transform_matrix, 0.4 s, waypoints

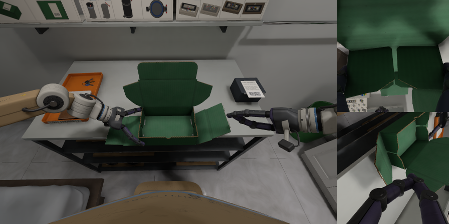R 328 -236 934, 38 65 -66, 29 60 75, 0, tips 0 25 136, 0 33 156. L 376 106 818, 5 -74 -67, 100 4 3, 126, tips 0 86 140, 0 -76 144. Base. Head 0 54. Camera 97 -1 1312, 58 0 -81, 0 -100 0
right matrix: -0.880 0.287 0.378 0.328 0.473 0.598 0.647 -0.236 -0.040 0.748 -0.662 0.934; gripper: 0.000; thumb: 0.000 0.025 0.136; index: 0.000 0.033 0.156
left matrix: 0.001 0.999 0.048 0.376 0.669 0.035 -0.742 0.106 -0.743 0.033 -0.669 0.818; gripper: 0.126; thumb: 0.000 0.086 0.140; index: 0.000 -0.076 0.144
base: 0.000 0.000 0.000
head: -0.002 0.944

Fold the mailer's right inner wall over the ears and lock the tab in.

right matrix: -0.879 0.292 0.377 0.312 0.476 0.587 0.655 -0.279 -0.030 0.755 -0.655 0.865; thumb: 0.000 0.032 0.132; index: 0.000 0.022 0.155
left matrix: -0.008 0.999 0.043 0.375 0.674 0.037 -0.738 0.107 -0.739 0.023 -0.673 0.814; thumb: 0.000 0.064 0.149; index: 0.000 -0.044 0.152
base: 0.000 0.001 0.001
